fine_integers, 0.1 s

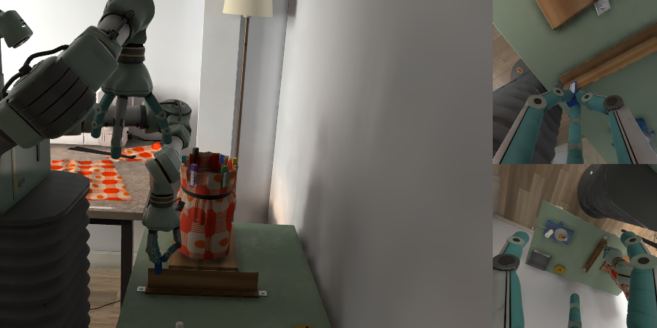R 357 -140 477, 0 0 -100, 0 100 0, 142, tips 0 -82 147, 71 41 147, -71 41 147. L 388 114 97, 0 0 -100, 100 9 0, 7, tips 0 10 145, 11 -5 145, -11 -5 146. Base. Camera 581 -1113 751, 1 95 -30, 100 2 8
35663,-14010,47716,-3,-31381,-12,14210,0,-8182,14668,7070,4080,14674,-7069,4080,14675,38819,11393,9739,21192,23125,0,663,0,970,14491,1097,-550,14539,-1073,-530,14551,0,0,0

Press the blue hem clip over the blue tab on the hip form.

35631,-14006,47729,-3,-31388,7,14210,0,-8180,14669,7068,4079,14675,-7068,4079,14675,38786,11401,15918,21398,22945,-12,1432,0,-910,13307,-1592,859,12444,1623,870,12455,1,10,4
